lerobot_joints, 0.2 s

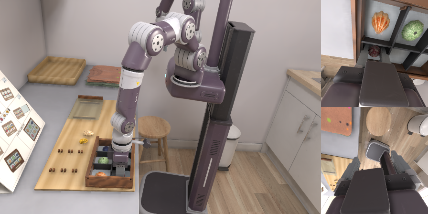R joints 47 3 17 131 0 29 8, 236 -377 1076, 0 0 -100, -83 -56 0, 94. L joints 56 44 41 85 -8 9 -39, 255 489 832, -1 3 -100, 17 -99 -3, 35. Torso joints 801. Base. Camera 118 1144 1488, 3 -88 -47, -99 -10 12
{"right_j1.pos": 47.3, "right_j2.pos": 3.3, "right_j3.pos": 17.0, "right_j4.pos": 130.8, "right_j5.pos": 0.3, "right_j6.pos": 28.9, "right_j7.pos": 8.3, "right_grip.pos": 100, "left_j1.pos": 56.3, "left_j2.pos": 44.1, "left_j3.pos": 41.1, "left_j4.pos": 84.9, "left_j5.pos": -8.1, "left_j6.pos": 8.6, "left_j7.pos": -38.7, "left_grip.pos": 38, "t1.pos": 800.8, "forward.pos": 0.0, "left.pos": 0.0, "turn_left.pos": 0.0}

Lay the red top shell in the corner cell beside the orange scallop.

{"right_j1.pos": 47.3, "right_j2.pos": 3.3, "right_j3.pos": 17.0, "right_j4.pos": 130.8, "right_j5.pos": 0.3, "right_j6.pos": 28.9, "right_j7.pos": 8.3, "right_grip.pos": 100, "left_j1.pos": 56.3, "left_j2.pos": 44.1, "left_j3.pos": 41.2, "left_j4.pos": 84.9, "left_j5.pos": -8.3, "left_j6.pos": 8.6, "left_j7.pos": -38.5, "left_grip.pos": 35, "t1.pos": 800.9, "forward.pos": 0.0, "left.pos": 0.0, "turn_left.pos": 0.0}
